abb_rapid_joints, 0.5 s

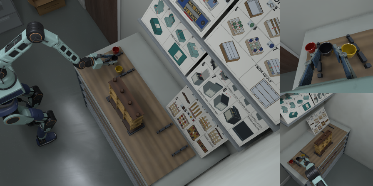R joints 8 49 -16 105 146 40 29, 721 -173 86, 86 -1 -50, -2 -100 0, 50. Torso joints 373. Base. Camera 220 -1092 1744, 28 32 -90, 83 -55 7
MoveAbsJ [8.1,49.4,-15.9,104.8,146.0,40.3,29.1], vmax, fine, tool0;
g_MoveTo 49.5;
Set_torso [373.3];
Set_base [0.0,0.0,0.0];

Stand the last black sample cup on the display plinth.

MoveAbsJ [14.2,40.3,-17.9,116.1,137.0,45.6,29.8], vmax, fine, tool0;
g_MoveTo 36.6;
Set_base [0.0,-0.2,0.0];
